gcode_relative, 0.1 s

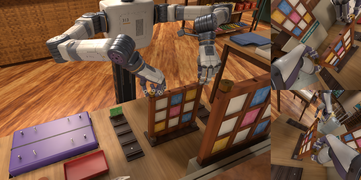R 631 -129 277, -1 0 -100, 24 97 0, 20, tips 15 28 125, 24 63 126, 7 63 126, -10 40 66, -21 39 59. L 629 102 276, 0 1 -100, -94 35 1, 29, tips 15 -25 125, 24 -69 126, 6 -69 126, -10 -41 65, -21 -38 59. Base. Camera 1135 -393 719, -74 29 -60, 38 92 -3

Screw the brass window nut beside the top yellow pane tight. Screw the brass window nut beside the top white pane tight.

T1 G91 G1 X-0.3 Y0.3 Z-0.3 A-0.3 B0.1 C0.5 S3.9
T1 M100 (index) -0.9 3.9 -0.9
T1 M100 (middle) 0.0 -1.2 -1.0
T2 G91 G1 X0.4 Y0.0 Z0.4 A-0.2 B0.0 C11.9 S29.1
